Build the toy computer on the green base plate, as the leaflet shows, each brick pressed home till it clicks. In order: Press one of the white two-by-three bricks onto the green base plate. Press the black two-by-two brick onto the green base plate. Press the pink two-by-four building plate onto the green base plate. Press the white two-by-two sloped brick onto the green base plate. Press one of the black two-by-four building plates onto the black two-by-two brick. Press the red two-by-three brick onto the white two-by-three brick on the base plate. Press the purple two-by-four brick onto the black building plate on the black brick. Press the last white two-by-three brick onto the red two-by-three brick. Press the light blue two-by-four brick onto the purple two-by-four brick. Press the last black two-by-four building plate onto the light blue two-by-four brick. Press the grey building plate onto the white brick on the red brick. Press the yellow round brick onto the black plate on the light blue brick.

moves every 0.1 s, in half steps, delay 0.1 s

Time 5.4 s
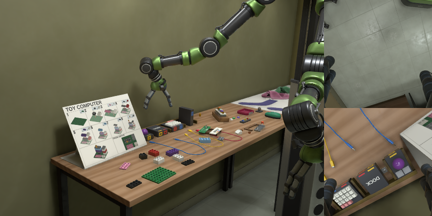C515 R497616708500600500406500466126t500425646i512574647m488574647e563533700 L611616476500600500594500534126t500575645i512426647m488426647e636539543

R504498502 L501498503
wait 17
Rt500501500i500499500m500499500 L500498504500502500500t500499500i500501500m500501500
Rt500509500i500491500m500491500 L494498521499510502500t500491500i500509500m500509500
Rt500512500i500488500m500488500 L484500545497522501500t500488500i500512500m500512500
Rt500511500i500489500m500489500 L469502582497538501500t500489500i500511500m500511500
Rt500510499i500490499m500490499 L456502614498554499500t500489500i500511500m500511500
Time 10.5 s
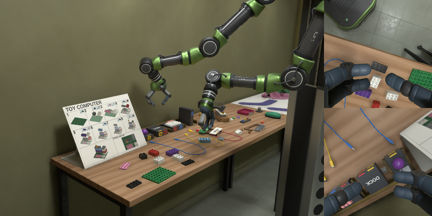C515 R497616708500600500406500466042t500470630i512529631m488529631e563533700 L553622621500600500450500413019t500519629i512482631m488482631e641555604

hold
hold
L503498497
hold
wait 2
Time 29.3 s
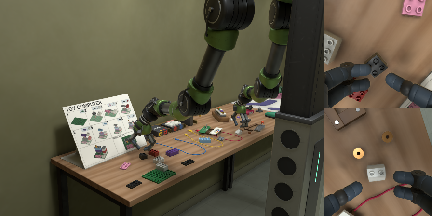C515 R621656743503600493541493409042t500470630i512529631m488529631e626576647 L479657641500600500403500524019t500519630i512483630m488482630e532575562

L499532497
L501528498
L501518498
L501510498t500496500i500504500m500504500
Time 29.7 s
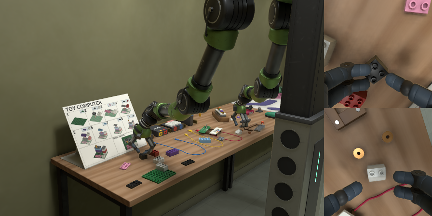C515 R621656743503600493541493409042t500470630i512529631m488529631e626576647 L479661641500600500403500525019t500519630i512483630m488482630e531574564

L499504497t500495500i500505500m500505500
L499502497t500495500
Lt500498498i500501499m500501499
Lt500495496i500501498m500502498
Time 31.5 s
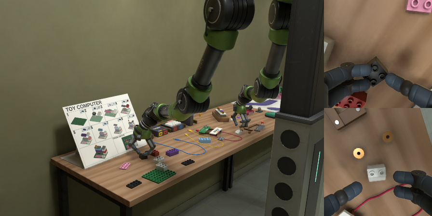C515 R621656743503600493541493409042t500470630i512529631m488529631e626576647 L479661641500600500403500525019t500519630i512483630m488483630e531574564

L501464498i500499500
L502470496
Li500499501m500499501
hold
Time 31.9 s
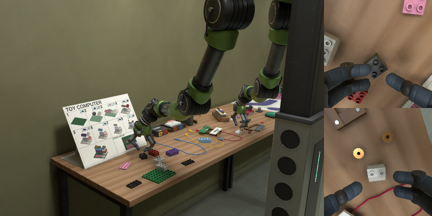C515 R621656743503600493541493409042t500470630i512529631m488529631e626576646 L479656641500600500403500525020t500519630i512482630m488483630e532575562

hold
hold
L499512497
L499522497500502500500
L499530497
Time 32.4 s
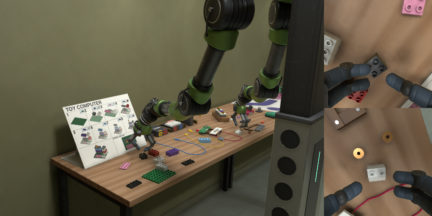C515 R621656743503600493541493409042t500470630i512529631m488529631e626576647 L479658641500600500403500525020t500519630i512482631m488482631e532574562

L501526498
L501518498502502501500
Lt500496500i500504500m500504500
L501504498t500495500i500505500m500505500
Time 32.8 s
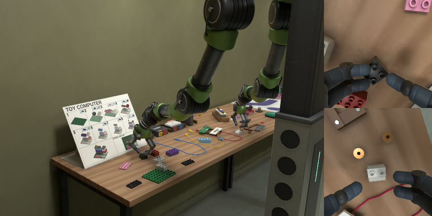C515 R621656743503600493541493409042t500470630i512529631m488529631e626576647 L479662641500600500403500526019t500519629i512482631m488483631e531574564

Lt500495500i500505500m500505500
Lt500499499i500501499m500501499
Lt500496497i500503498m500503498
L500504496
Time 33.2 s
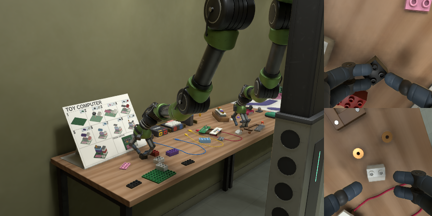C515 R621656742503600493541493409042t500470630i512529631m488529631e626576647 L479662641500600501403500526017t500518630i512484631m488484631e531574564

Lt500495498
Li500502499
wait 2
L503484488500498500500m500502499
L506466474500494500500
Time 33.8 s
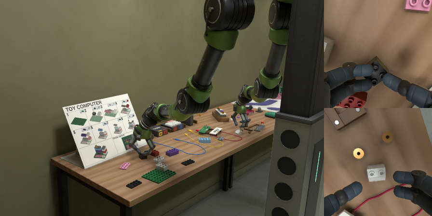C515 R621656743503600493541493409042t500470630i512529631m488529631e626576647 L479662641500600501403500526013t500515629i512485630m488485630e531574563

L517448442500488500500i500502499m500502499
L527442407500480500500t500497498i500503499m500503499
L538450375500472500500
L543462356500468500500t500496498
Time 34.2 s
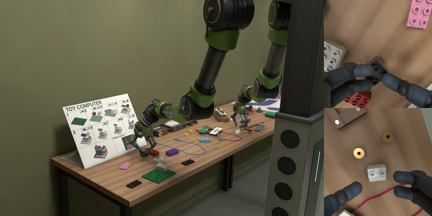C515 R621656743503600493541493409042t500470630i512529631m488529631e626576646 L482654632500600501402499519011t500514628i512486630m488486630e538581549

L544482348498466499500i500504499m500504499
L544500348498466499500t500495497
L539518361498468499500t500494497i500505498m500505498
L534528378498474499500
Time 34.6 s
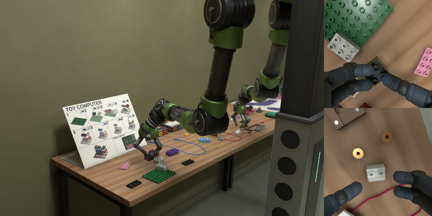C515 R621656742503600493541493409042t500470630i512529631m488529631e626576647 L489651608500600501400500500011t500514628i512486630m488486630e548586529

L525534413500480500500
L517532442500488500500
L508522471
hold
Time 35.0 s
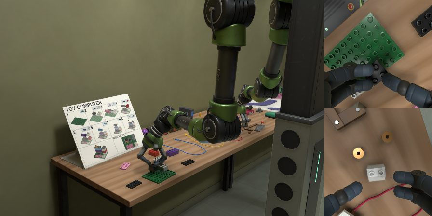C515 R621656742503600493541493409042t500470630i512529631m488529631e626576647 L493657594500600501401500489011t500514628i512486630m488486630e553586521

hold
hold
hold
L503502497498498499500
L503506497
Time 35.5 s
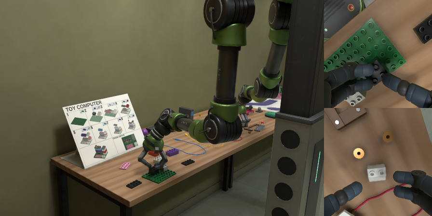C515 R621656743503600493541493409042t500470630i512529631m488529631e626576647 L493658593500600500401500489011t500514628i512486630m488486630e553586520

L503508497498498499500
L502508496
L499506497
L497504497
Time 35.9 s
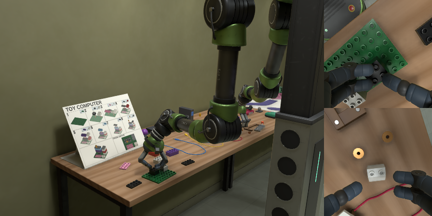C515 R621656743503600493541493409042t500470630i512529631m488529631e626576647 L494659593500600499401500488011t500514628i512486630m488486630e552586521

L500502496
L502502494
L503502497
L504502500
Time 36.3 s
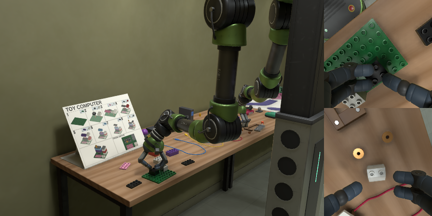C515 R621656743503600493541493409042t500470630i512529631m488529631e626576647 L494659593500600499401500488011t500515629i512486630m488486630e552586521

L502502501
hold
L501508498
L502514494
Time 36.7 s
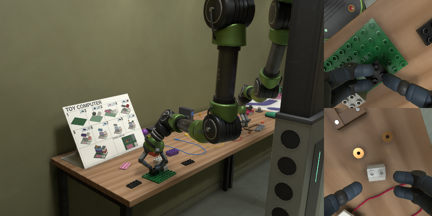C515 R621656742503600493541493409042t500470630i512529631m488529631e626576647 L494659593500600499401500488011t500515629i512486630m488486630e552586521

L503518493
L503520493
L504524491
L504528491
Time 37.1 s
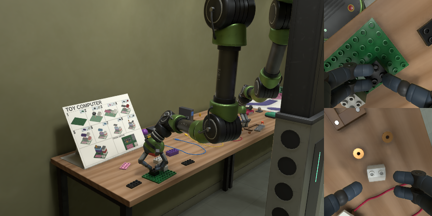C515 R621656742503600493541493409042t500470630i512529631m488529631e626576647 L494660593499600499401499488011t500514627i512486630m488486630e552586521

L504528491
hold
hold
hold
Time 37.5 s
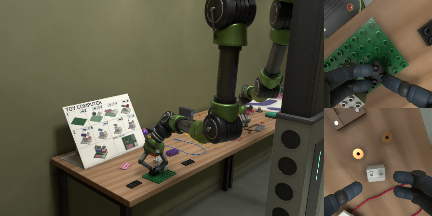C515 R621656742503600493541493409042t500470630i512529631m488529631e626575647 L494660593499600500401499488012t500514626i512485629m488485629e552586521

L503518493t500497500i500503500m500503500
L502510494t500500501i500501500m500501500
L502502496t500502500i500499500m500499500
L501496498
L501494498
L498490499
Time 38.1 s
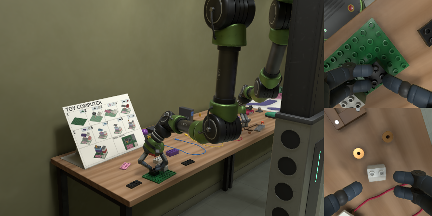C515 R621656743503600493541493409042t500470630i512529631m488529631e626576647 L494660593500600499401500488013t500515626i512485629m488485629e552586521

L492480503500496500500t500501502i500498501m500498501
L480472511500492500500t500502502
L451476530502484501500t500502502i500498501m500498501
L421484546502474501500t500502502
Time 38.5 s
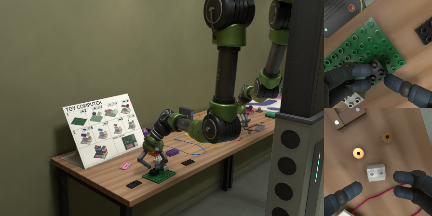C515 R621656742503600493541493409042t500470630i512529631m488529631e626576647 L492657594500600499401500485016t500517628i512483630m488483630e551586524

L395494561500466500500
L383498569500460500500
L383502571500460500500
L389502565502462501500
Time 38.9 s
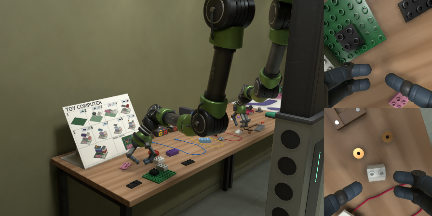C515 R621656743503600493541493409042t500470630i512529631m488529631e626576647 L475656604500600499406500467019t500519629i512483630m488483630e538583542

L410502552502468501500
L433500538502476501500
L461500521
hold
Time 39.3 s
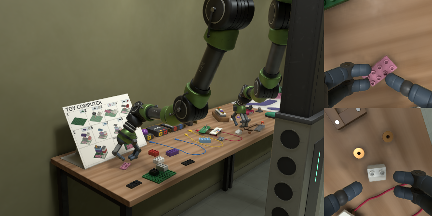C515 R621656743503600493541493409042t500470630i512529631m488529631e626576646 L461657613501600500413501451019t500519629i512483630m488483630e526576556

hold
hold
hold
hold
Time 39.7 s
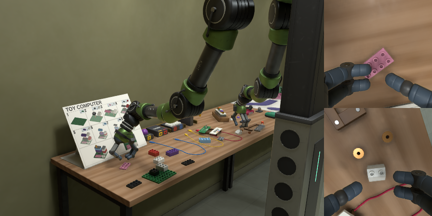C515 R621656743503600493541493409042t500470630i512529631m488529631e626576647 L460657614500600500414500450019t500519629i512483630m488483630e525575557

hold
hold
L502500496
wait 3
L501520498
L501538498
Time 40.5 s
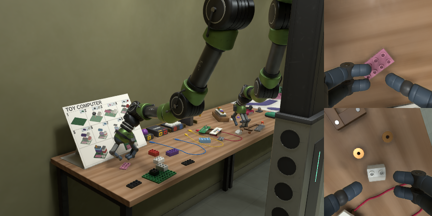C515 R621656743503600493541493409042t500470630i512529631m488529631e626576647 L460658613500600500414500450019t500519629i512483630m488483630e525575557

L501544498
L501538498
L499522497
L500512496t500496500i500504500m500504500
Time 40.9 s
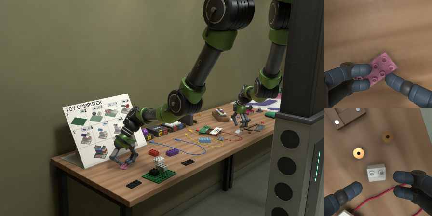C515 R621656743503600493541493409042t500470630i512529631m488529631e626576647 L460665614500600500414500450019t500519629i512483630m488483630e523573559

L499504497t500495500
L501504498i500505500m500504501
L501504498t500500501i500502501m500499501
Lt500498499i500501499m500501500
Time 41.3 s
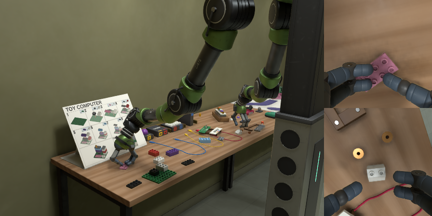C515 R621656742503600493541493409042t500470630i512529631m488529631e626576647 L460665614500600500414500450013t500515630i512486631m488486630e523573560

Lt500497498i500502498m500501499
hold
Li500502499
Lt500498499
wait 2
L510486491499502502500
L523468481499506502500
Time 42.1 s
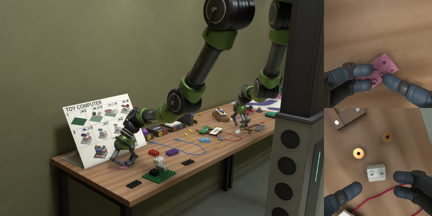C515 R621656743503600493541493409042t500470630i512529631m488529631e626576647 L460664613500600500413500450011t500514628i512486630m488485630e523573559

L557452460499514502500t500498499i500502499m500502500
L590448437500524500500t500497499i500503499
L619454419500530500500m500503499
L632462409500536500500t500496498i500504499
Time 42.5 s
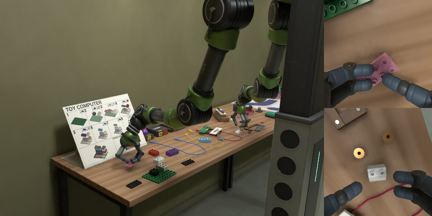C515 R621656743503600493541493409042t500470630i512529631m488529631e626576646 L475656604499600500408499462011t500514629i512486630m488486630e537582543

L635472406498538499500t500495497m500504498
L635484406498538499500t500494497i500505498
L624504412498534499500m500505498
L608524425500530500500
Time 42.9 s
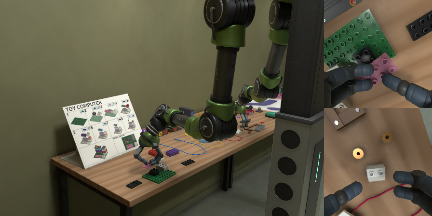C515 R621656742503600493541493409042t500470630i512529631m488529631e626576647 L494654591499600500402499479011t500514629i512486630m488486630e553586520

L572538449501520498500
L537542472
L513530490
L503518497
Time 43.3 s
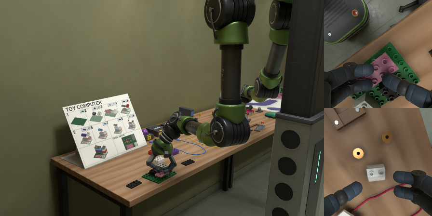C515 R621656742503600493541493409042t500470630i512529631m488529631e626576647 L503660585499600500401499488011t500514629i512486630m488486630e557585511

L501506498
L501500498500500500500
hold
hold
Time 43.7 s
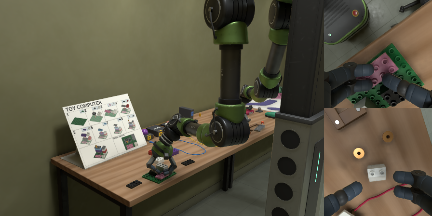C515 R621656743503600493541493409042t500470630i512529631m488529631e626576647 L503661585500600500401499488011t500514629i512486630m488486630e557585511

L502502496501498503500
L502504496500498504500
L502506496500498504500
L502506496
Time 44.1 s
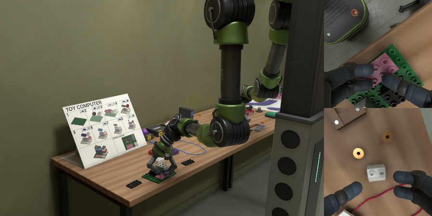C515 R621656743503600493541493409042t500470630i512529631m488529631e626576647 L503662585498600500401498487011t500514629i512486630m488486630e557585511

L499506497
L497504497
L500502496
L502502494
L503502497
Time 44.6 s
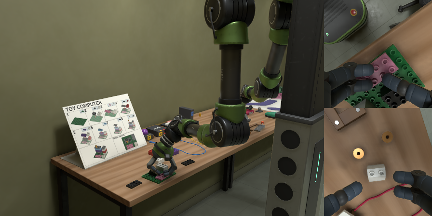C515 R621656743503600493541493409042t500470630i512529631m488529631e626576647 L503662585497600500401497487011t500514629i512486630m488486630e557585511

L504502500
L502502501
L499504502
L499508497
L500512494
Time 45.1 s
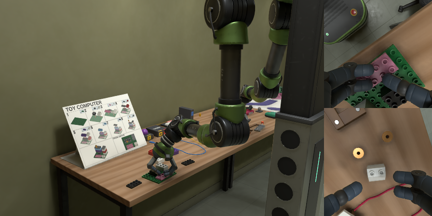C515 R621656742503600493541493409042t500470630i512529631m488529631e626576647 L504662585497600500401497487011t500514629i512486630m488486630e556585511

L501518492
L501522492
L502524490
L504528491
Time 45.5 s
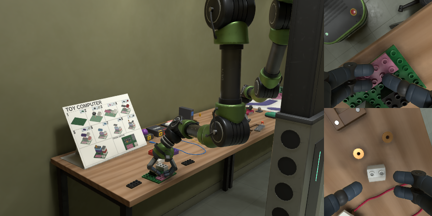C515 R621656743503600493541493409042t500470630i512529631m488529631e626575647 L503663585497600500401497487011t500514628i512486630m488486629e557585511

L505532489
L505536487
hold
hold
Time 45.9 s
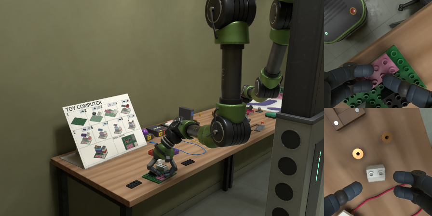C515 R621656742503600493541493409042t500470630i512529631m488529631e626575647 L504663585497600501401497487011t500515627i512486629m488486628e557585511

hold
R498512499 L502524490t500495499i500504499m500503500
R499524497500502500500 L501514492t500498500i500501500m500501500
R501536498 L500504496t500501500i500499500m500499500
R501536498 L499496497m500499500
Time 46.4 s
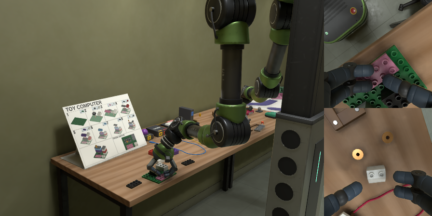C515 R621659742503600493540493409042t500470630i512529631m488529631e626575648 L504664585497600501401497487012t500515627i512486629m488486628e557585511

R501530498 L499494497
R501522498t500504500i500496500m500496500 L501490498499498502500
R502514496t500505500i500495500m500495500 L499478497499492502500
R502510496t500505500i500495500m500495500 L497468497500480500500t500501501i500498501m500500501
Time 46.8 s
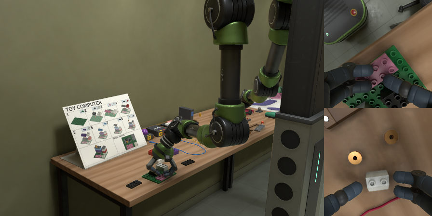C515 R621664743503600493540493409039t500471630i512527631m488527631e626574650 L503663585497600500401497486013t500516627i512485629m488485627e556585511

Rt500505500i500495500m500495500 L491466494500460500500t500502502i500497501m500498502
Rt500505500i500495500m500495500 L485474494500440500500t500503502m500498502
Rt500505500i500495500m500495500 L482482491500424500500m500498502
Rt500501500i500499500m500499500 L482488491500416500500t500502501
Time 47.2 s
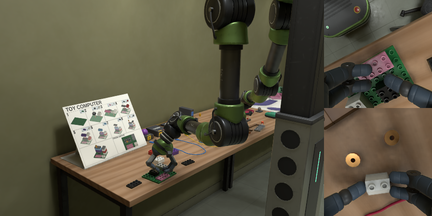C515 R621665742503600493540493409028t500477630i512522631m488522631e626574651 L502658584497600499407497464017t500518628i512483630m488484629e555586515

R499498497t500504497i500497498m500497498 L482490491500414500500t500501501m500499501
Rt500507496i500495497m500495497 L482492491500414500500
Rt500510495i500493497m500493497 L480492490500414500500
Rt500509496i500493497 L480492492501414498500m500499500
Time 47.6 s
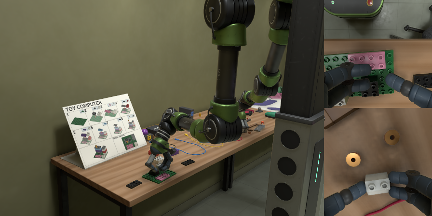C515 R621665743503600493540493409027t500478629i512522631m488521630e626574651 L499656583498600499435498424019t500519629i512483630m488483630e551586523

L473492504508416501500
Ri500492497m500493497 L465490518517418505500
L454490529524422510500
L448488537530422512500
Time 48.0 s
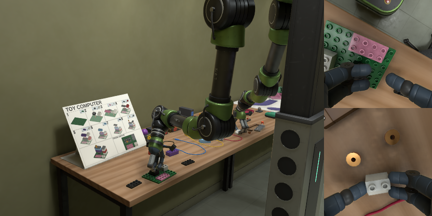C515 R621665742503600493540493409026t500478629i512522630m488521630e626574650 L494655585497600503477502403020t500519629i512483630m488482630e547585529

L445488536530422510500
L445490529529422508500
L447492519528420505500
L450494512525420502500
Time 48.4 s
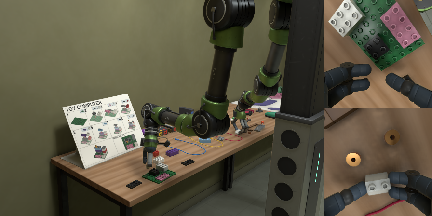C515 R621665742503600493540493409026t500478629i512522630m488521630e626574650 L485653591486598516521519404020t500519629i512483630m488482630e543585532

L455494504522420498500
L458494496520420493500
L467496486517418490500
L474500479514418486500
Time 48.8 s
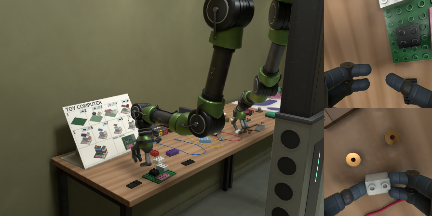C515 R621665742503600493540493409026t500478629i512522630m488521630e626574650 L477652592479596520565529430020t500519629i512483630m488482630e540584533

L481500473510418485500
L489500469509420482500
L497500464506420481500
L506502459503420477500
